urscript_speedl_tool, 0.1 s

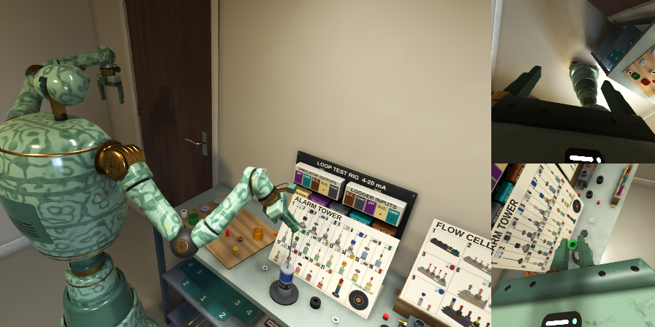R 188 621 761, 66 75 -9, -13 0 -99, 17. L -649 436 1466, 0 100 0, 92 0 -40, 110. Base. Camera 943, 2 46 89, 100 -4 0

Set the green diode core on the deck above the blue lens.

speedl(in_tool([-0.016, -0.001, 0.014, -0.03, 0.00, 0.03]), a=5) # right
rq_move(224) # right
speedl(in_tool([0.000, 0.000, 0.000, 0.00, 0.00, 0.00]), a=5) # left
rq_move(0) # left
set_base([0.000, 0.000, 0.00])
